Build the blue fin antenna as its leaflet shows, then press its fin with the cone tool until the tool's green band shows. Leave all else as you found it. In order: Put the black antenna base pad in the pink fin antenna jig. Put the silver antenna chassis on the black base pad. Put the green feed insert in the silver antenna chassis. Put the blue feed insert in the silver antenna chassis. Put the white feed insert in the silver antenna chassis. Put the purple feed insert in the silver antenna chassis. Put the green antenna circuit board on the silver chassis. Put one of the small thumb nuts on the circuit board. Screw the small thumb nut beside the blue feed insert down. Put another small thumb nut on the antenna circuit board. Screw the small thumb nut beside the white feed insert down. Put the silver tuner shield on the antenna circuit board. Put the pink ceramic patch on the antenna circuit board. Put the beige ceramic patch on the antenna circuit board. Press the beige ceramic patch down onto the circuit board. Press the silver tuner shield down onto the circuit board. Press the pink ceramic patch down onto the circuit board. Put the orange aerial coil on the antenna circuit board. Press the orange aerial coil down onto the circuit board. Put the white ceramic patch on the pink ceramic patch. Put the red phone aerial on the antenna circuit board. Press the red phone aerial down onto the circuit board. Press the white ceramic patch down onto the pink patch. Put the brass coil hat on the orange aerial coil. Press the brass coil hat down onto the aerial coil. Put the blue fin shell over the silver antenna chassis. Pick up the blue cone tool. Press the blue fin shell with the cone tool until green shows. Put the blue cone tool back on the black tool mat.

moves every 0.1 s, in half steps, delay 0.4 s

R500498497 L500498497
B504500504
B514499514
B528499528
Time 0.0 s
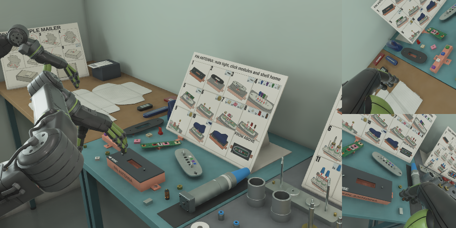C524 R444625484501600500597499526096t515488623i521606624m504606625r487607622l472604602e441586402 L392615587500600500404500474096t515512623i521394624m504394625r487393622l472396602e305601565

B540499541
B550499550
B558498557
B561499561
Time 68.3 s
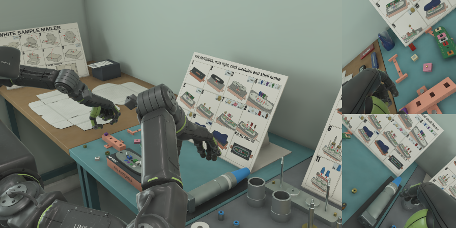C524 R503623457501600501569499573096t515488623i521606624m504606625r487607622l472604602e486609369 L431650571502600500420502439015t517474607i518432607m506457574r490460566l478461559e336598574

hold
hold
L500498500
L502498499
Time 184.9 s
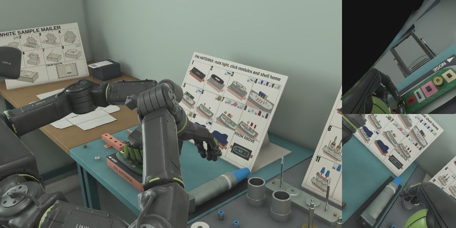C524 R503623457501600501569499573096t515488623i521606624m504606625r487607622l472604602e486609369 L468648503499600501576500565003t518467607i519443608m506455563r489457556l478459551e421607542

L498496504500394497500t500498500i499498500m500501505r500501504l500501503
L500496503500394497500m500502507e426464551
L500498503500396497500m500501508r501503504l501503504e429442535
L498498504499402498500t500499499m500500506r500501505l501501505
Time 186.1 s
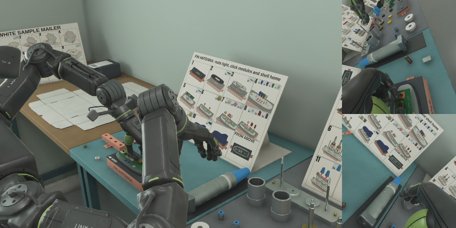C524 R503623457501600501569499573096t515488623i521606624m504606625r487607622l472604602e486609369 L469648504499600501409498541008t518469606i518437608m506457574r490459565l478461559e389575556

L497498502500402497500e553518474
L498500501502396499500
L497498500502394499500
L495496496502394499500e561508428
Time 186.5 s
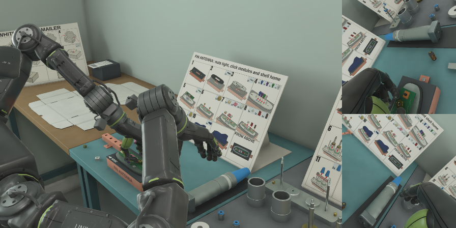C524 R503623457501600501569499573096t515488623i521606624m504606625r487607622l472604602e486609369 L468648505498600501401498485008t518469606i518437608m506457574r490460566l478461560e393564543

L494498495502396499500e570546464
L493500498500396500500e577580491
L494500499500394500500e576600499
L496500498501394502500e566596492
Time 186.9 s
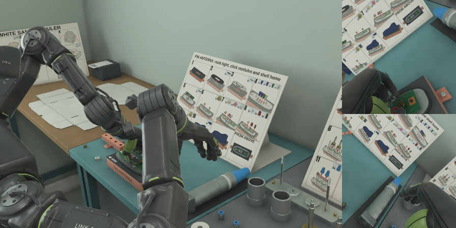C524 R503623457501600501569499573096t515488623i521606624m504606625r487607622l472604602e486609369 L468647505500600501439500421008t518469606i518437608m506457574r490460566l478461560e405565531

L495502496500396503500
L495502496498404501500e529526464
L495500496500418500500e515500459
L496498498500450500500
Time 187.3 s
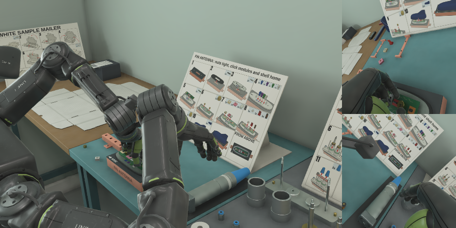C524 R503623457501600501569499573096t515488623i521606624m504606625r487607622l472604602e486609369 L467647504500600501512501401008t518469606i518437608m506457574r490460566l478461560e420583529

L497498500500482500500
hold
hold
Lt499495500i500505500
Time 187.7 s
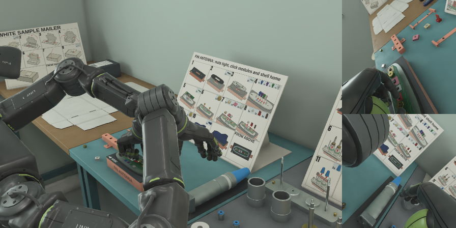C524 R503623457501600501569499573096t515488623i521606624m504606625r487607622l472604602e486609369 L467648504499600501570502428008t518469606i518437608m506457574r490460566l478461560e424586523

hold
Lt500496500i501505500
Lt501503500i501506500
Lt500502500i500501499
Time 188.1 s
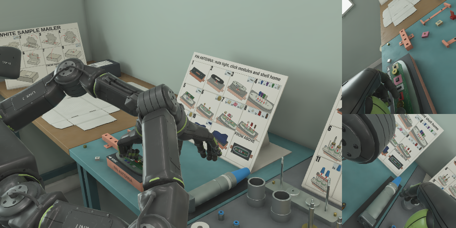C524 R503623457501600501569499573096t515488623i521606624m504606625r487607622l472604602e486609369 L467648504499600501572502431007t518469606i518437608m506457574r490460566l478461560e424586523

Lt500499499i500503498m500500499r500500499l501500499
L497498500500506500500t500497498i500503497m500500497r500500497l501500498
L497498500500530500500t501496498l501500497e498502511
L497498502498558501500i501504498m500500497r500500497e494506526
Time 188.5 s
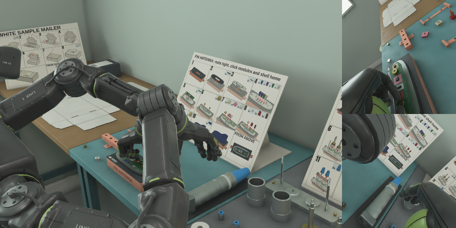C524 R503623457501600501569499573096t515488623i521606624m504606625r487607622l472604602e486609369 L467648504499600501572502431003t518468606i519443609m506457574r490460566l478461560e424586523

L498498504498576501500t500496499i501505498m500500497r500500497l500500498e489506535
L498498504500584500500t499495498i501506497m500500497l500500498e485508543
L500498503499586498500i501507497m500500497r500499497l500500498
L500498503498586501500t499494497i501508496m500500497l501499498
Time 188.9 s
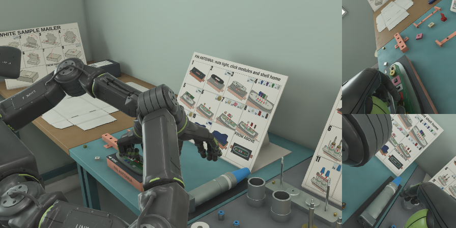C524 R503623457501600501569499573096t515488623i521606624m504606625r487607622l472604602e486609369 L467648504498600501555502416002t519467606i518442608m507456571r490460563l479461557e423587526

L501498502498586501500t500493497m500500497r500499498l501499498e465478540
L500498500498584501500t500492496i502509495r500499498l500499498
L500498500498584501500m500499498r500499498l500499498e458490551
L500498500498578501500e464512556
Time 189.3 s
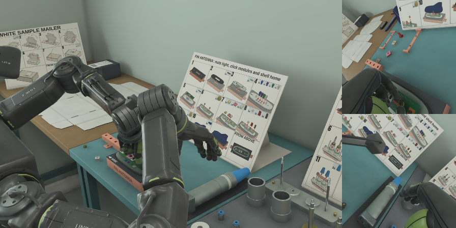C524 R503623457501600501569499573096t515488623i521606624m504606625r487607622l472604602e486609369 L467648505499600501494501400002t518467606i518442608m507456567r490459560l479460555e418587535

L499498498500550500500m500499498r499499498l500499498
hold
hold
hold
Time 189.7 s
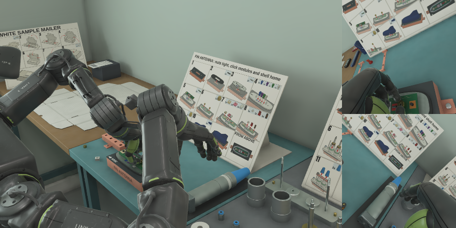C524 R503623457501600501569499573096t515488623i521606624m504606625r487607622l472604602e486609369 L468648505498600501438500422002t518466607i519442608m507456564r490458558l479459552e410585546

Lt501494497i501507496
L499498498499492498500t500498499i500502499
L498498497499466498500t500501500i500499500
L496498498500440500500t500504501i500497500
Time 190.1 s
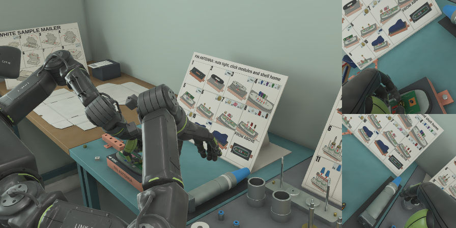C524 R503623457501600501569499573096t515488623i521606624m504606625r487607622l472604602e486609369 L468648505499600501432500427003t517466607i519442608m507455563r490457556l478458551e409586548

L496500498501430502500t501506501i500495500e536494447
L496500501503432500500i499492499m500501505r500500503l500501504
L494498502502428499500t500502499i499494499m500502507r500501504l500501503
L496498501502426499500i499497500m500501509r500502507l501502506
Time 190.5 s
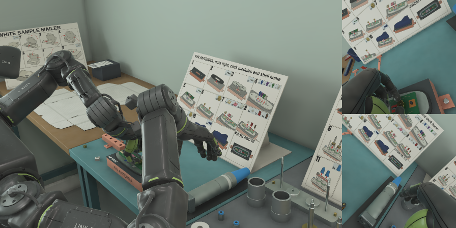C524 R503623457501600501569499573096t515488623i521606624m504606625r487607622l472604602e486609369 L468647504499600500449500414004t517467607i518441608m507455563r490457556l478458551e412586544

L497502500500450500500l500501503
L497506500m500499504r500499503l500500503
Lr500500502l500500502
Lr500500502
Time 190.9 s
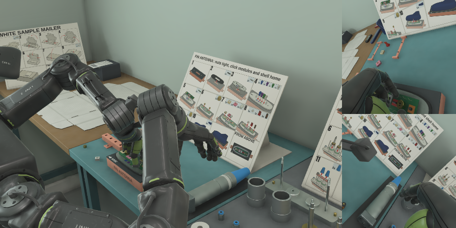C524 R503623457501600501569499573096t515488623i521606624m504606625r487607622l472604602e486609369 L467648504499600501500501400011t517472607i518434607m507457570r490459560l478460555e419587534

Lr500501503
Lr500500501l501500501
Lt500495500i501505500m500500501r500500501
hold
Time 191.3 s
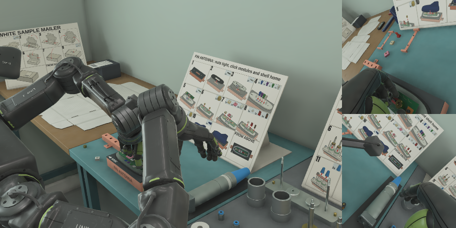C524 R503623457501600501569499573096t515488623i521606624m504606625r487607622l472604602e486609369 L467649504499600500508501400012t517472606i517434608m507456574r490459565l478460558e420588533

Li500505500
Li500505500
Lt500504500i500505500
Lt500504500i501506500
Lt501498498i501504497
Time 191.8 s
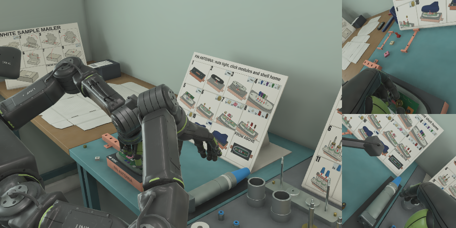C524 R503623457501600501569499573096t515488623i521606624m504606625r487607622l472604602e486609369 L467649504499600500508501400005t517468606i518439608m507456574r490459566l479460559e420588533

Lt501487495i502511493m500500497r500500497l500500498
Lt502480490i503516487
Li504517488m500500497l501500497
L497498500500504500500t501487493i503513491m500500497r500500497
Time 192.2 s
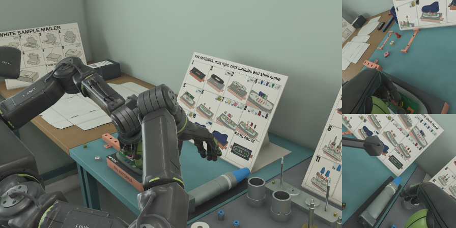C524 R503623457501600501569499573096t515488623i521606624m504606625r487607622l472604602e486609369 L467649504499600501508501400006t517470606i518443609m507456574r490459566l479460559e420588533

L498498501500530500500t501489494i502513492m500500497l501499498
L498498501500562500500i503512492m500500497r500500497l500500498e473476524
L500498503500586500500t500494496i502509494m500500497r500500497l500500498e457464539
L500498503498602501500t500491495i500511492m500500497l500500498
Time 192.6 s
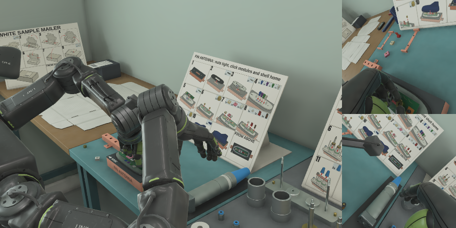C524 R503623457501600501569499573096t515488623i521606624m504606625r487607622l472604602e486609369 L467649504499600501507501400002t518466606i518442608m507456571r490459563l479460556e420588534

L501498502498610501500t500489494i499513491m500500497r500499497l500499498
L500498503498610501500t500487493i502515490m500500497l500499498
L500498503497610500500t501485491i504517488m500500497r500499498l500499498
L500498503497608500500t500483490i504519487m500499498r500499498
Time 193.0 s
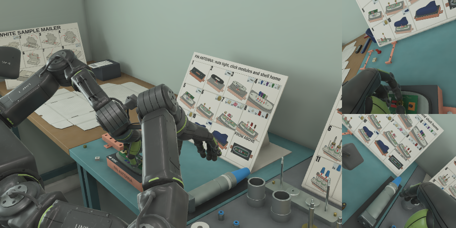C524 R503623457501600501569499573096t515488623i521606624m504606625r487607622l472604602e486609369 L467649505499600501450500413002t519466606i520442608m507456567r490460560l479460554e412583542

L498498501499602498500t501482489i505519486l500499499
L500498500500596500500t501480488i505522485r500499499
L500498500498592501500r500499499e472542533
L500498500497588500500
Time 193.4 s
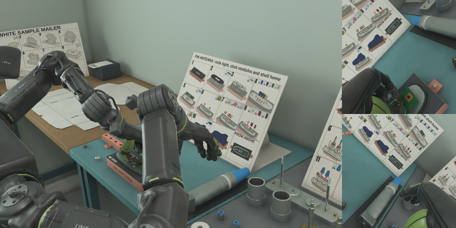C524 R503623457501600501569499573096t515488623i521606624m504606625r487607622l472604602e486609369 L468649505498600501403499477002t519466606i518442608m507456563r490458557l478459551e399591560

L499498498497564500500
L497498500497530500500
L496498498500508500500
Lt497479487
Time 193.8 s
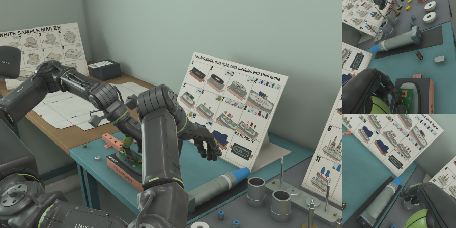C524 R503623457501600501569499573096t515488623i521606624m504606625r487607622l472604602e486609369 L469649505499600501410498543003t521466607i518442609m507455563r490457556l478458551e393600568

Lt498480488i505521484
Lt498490495i502511494
L496500498500498500500t500501500i500501500
L494500499500480500500t500503500i500498500
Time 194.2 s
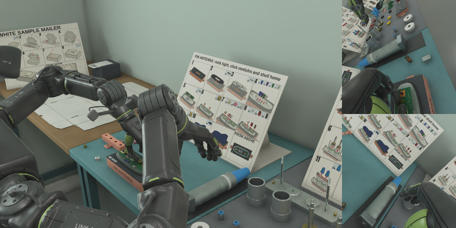C524 R503623457501600501569499573096t515488623i521606624m504606625r487607622l472604602e486609369 L469648505499600501416499555003t522466607i518442609m507455563r490457556l478458551e393603568

L493500500500450500500t500505500i499495500
L493500500500428500500t499506502i499493499m500501503r500501502l500501502
L496498501502414499500t497502500i499494498m500501507r500501504l500501503e524472478
L496498501502408499500t496499500i500498499m500502508r500503505l501502506
L496498501502402499500m499501507r500501506l501501503
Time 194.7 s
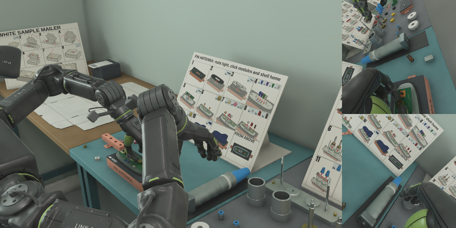C524 R503623457501600501569499573096t515488623i521606624m504606625r487607622l472604602e486609369 L468649505499600501408499540006t522469607i518440609m507455563r490457556l478458551e392600568

L496498501503400500500t498499499m499500504
L497496500503400500500i500501500m500499503r500500504l500500502e563462427
L497498500504402499500e557458419
L496498501504406499500r500500502
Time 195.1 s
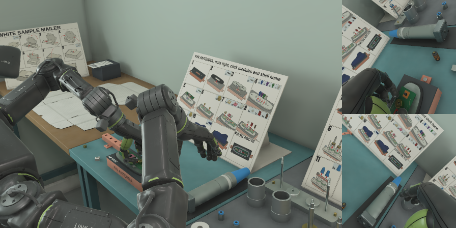C524 R503623457501600501569499573096t515488623i521606624m504606625r487607622l472604602e486609369 L468649505499600500403499474009t519470607i517435608m507457571r490460561l478460556e399594561

L494498499503428500500l500500502
L496498501502464499500r500500501e519492469
hold
Ll501501501
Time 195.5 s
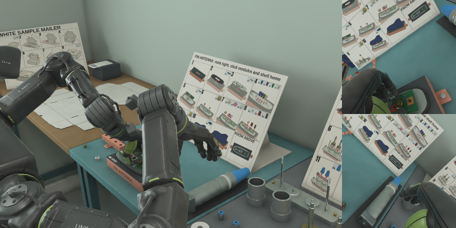C524 R503623457501600501569499573096t515488623i521606624m504606625r487607622l472604602e486609369 L467649505499600501444500417009t518470606i518436608m507456574r490460565l478460557e411587546

L497498500
hold
hold
hold
